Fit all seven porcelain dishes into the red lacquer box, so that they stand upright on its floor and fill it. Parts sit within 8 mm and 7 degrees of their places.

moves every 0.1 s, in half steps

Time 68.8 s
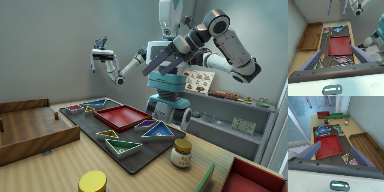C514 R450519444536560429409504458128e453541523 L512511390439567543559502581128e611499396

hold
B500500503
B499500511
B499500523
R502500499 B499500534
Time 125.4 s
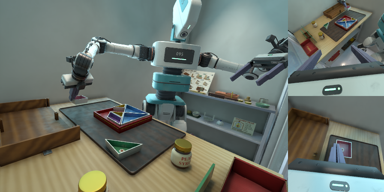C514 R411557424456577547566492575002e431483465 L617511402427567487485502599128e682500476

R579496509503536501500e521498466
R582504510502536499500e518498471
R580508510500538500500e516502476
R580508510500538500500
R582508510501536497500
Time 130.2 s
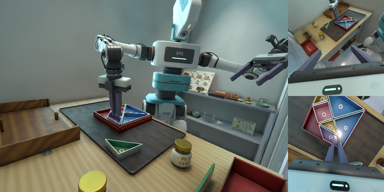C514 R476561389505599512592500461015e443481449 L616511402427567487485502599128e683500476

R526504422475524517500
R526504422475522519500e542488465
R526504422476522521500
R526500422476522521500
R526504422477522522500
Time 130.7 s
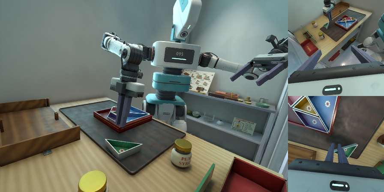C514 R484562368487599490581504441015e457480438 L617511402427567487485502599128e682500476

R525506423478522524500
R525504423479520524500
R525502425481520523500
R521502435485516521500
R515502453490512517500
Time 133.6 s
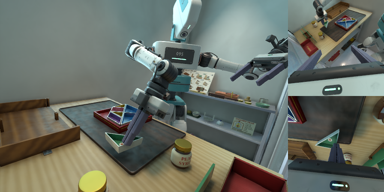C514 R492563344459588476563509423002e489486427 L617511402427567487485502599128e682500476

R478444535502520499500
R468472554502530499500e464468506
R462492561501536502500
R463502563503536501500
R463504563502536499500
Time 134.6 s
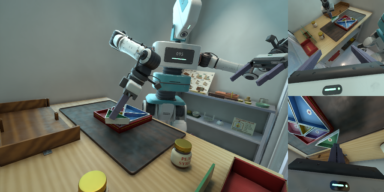C514 R473556375453588504507508401002e466477433 L617511402427567487485502599128e682500476

R462504561503534501500e461500520
R462506561500536500500e458498524
R464504560500536500500
R464502560502536499500
R465504562502536499500
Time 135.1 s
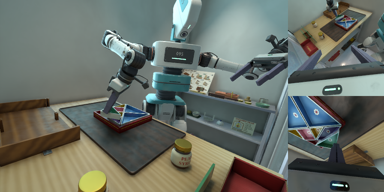C514 R463558392457588520473509404002e455477440 L617511402427567487485502599128e682500476

R462504561500536500500
R462504561500534500500
R462504561503534501500
R465504557503534501500
R468504554502532499500e467498535
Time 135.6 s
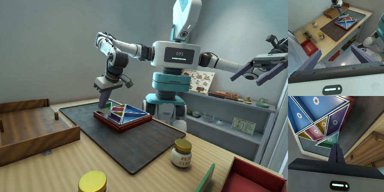C514 R453559407465588532446509416002e442478450 L617511402427567487485502599128e682500476

R476502542500524500500
R485502528500516500500
R493502514
R497500503
hold
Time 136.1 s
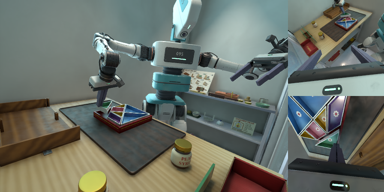C514 R448560415471588538433509426002e438478455 L617511402427567487485502599128e682500476

hold
R500506500
R500512500
R500520500
R500528500
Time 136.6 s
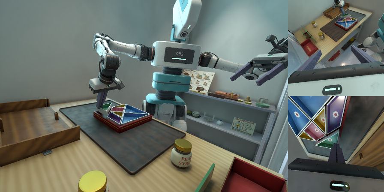C514 R448563415471588538433509426002e438479454 L617511402427567487485502599128e682500476

R500530500
R500526500
R500518500
R500512500
R500506500
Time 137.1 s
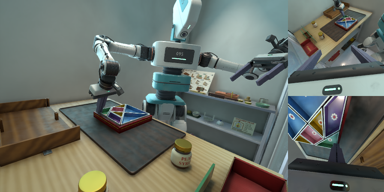C514 R448568415471588538433509426002e439482453 L617511402427567487485502599128e682500476

hold
hold
R502502499500500500513
hold
R500502500
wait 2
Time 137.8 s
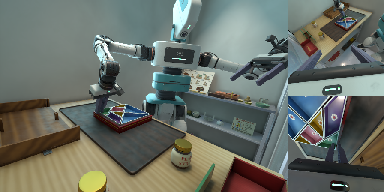C514 R448569415471588538433509426015e439482453 L617511402427567487485502599128e682500476

hold
R500488500
R499466503
R497442508500500500540
R493424520500502500540
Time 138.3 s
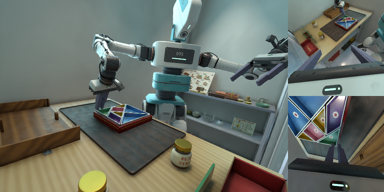C514 R448562416471588537433509426015e437480455 L617511402427567487485502599128e682500476

R489418531500502500540e477470538
R485420537502500499540e474476543
R488434535502500499540
R491454525502500499540
R493472516503500501540
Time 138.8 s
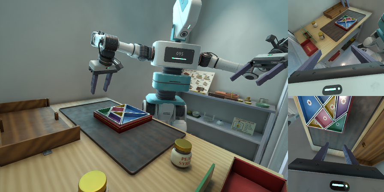C514 R445543424472588537433509426071e431475466 L616511402427567487485502599128e682500476

R497488508503500501540
R501498502500500500535
hold
hold
R499500498
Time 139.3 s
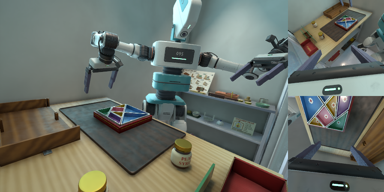C514 R444541425471588537433509427128e430475467 L617511402427567487485502599128e682500476

hold
hold
hold
hold
hold
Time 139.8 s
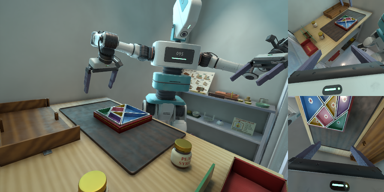C514 R444541425471588537433509427128e430475467 L617511402427567487485502599128e682500476

hold
hold
hold
hold
hold
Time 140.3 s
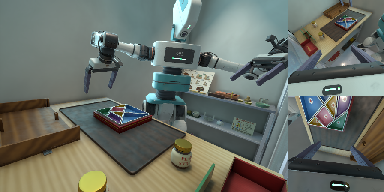C514 R444541425471588537433509427128e430475467 L617511402427567487485502599128e682500476

done
